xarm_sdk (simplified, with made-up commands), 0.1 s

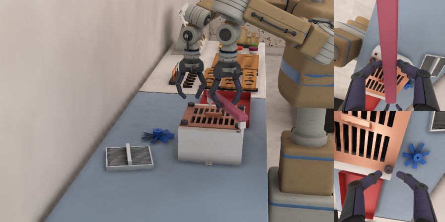R 440 -95 949, 0 0 -100, 98 21 0, 32, tips 0 -25 146, 0 24 146. L 295 161 1010, 0 0 -100, 88 47 0, 29, tips 0 24 146, 0 -22 146. Base. Camera 219 1773 1576, 16 -93 -35, -99 -17 0
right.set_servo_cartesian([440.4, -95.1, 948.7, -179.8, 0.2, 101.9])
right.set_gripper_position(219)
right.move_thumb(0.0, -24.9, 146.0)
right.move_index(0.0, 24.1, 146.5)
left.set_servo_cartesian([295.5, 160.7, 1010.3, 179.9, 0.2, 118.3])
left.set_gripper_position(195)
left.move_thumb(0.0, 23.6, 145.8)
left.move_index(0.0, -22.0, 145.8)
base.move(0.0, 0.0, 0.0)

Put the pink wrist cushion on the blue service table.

right.set_servo_cartesian([440.6, -94.7, 949.1, -179.8, 0.2, 101.9])
right.set_gripper_position(225)
right.move_thumb(0.0, -25.2, 146.1)
right.move_index(0.0, 25.0, 146.6)
left.set_servo_cartesian([301.3, 178.6, 1009.5, 179.9, 0.2, 143.9])
left.set_gripper_position(97)
left.move_thumb(0.0, 14.5, 143.2)
left.move_index(0.0, -8.6, 141.7)
base.move(0.2, -0.1, 0.0)
